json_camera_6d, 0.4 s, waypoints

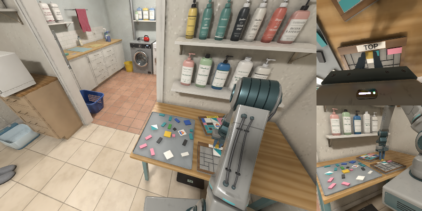R 385 259 779, 0 78 63, 94 22 -27, 22. Base. Camera 749, 0 -78 -62
{"arm": {"position": [0.385, 0.259, 0.779], "rotation": [0.350, -0.590, 0.728, 0.937, 0.222, -0.270], "gripper": 0.022}, "base": [0.000, 0.000, 0.000]}

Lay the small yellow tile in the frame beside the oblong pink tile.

{"arm": {"position": [0.437, 0.300, 0.746], "rotation": [0.291, -0.603, 0.743, 0.957, 0.180, -0.229], "gripper": 0.019}, "base": [0.000, 0.000, 0.000]}
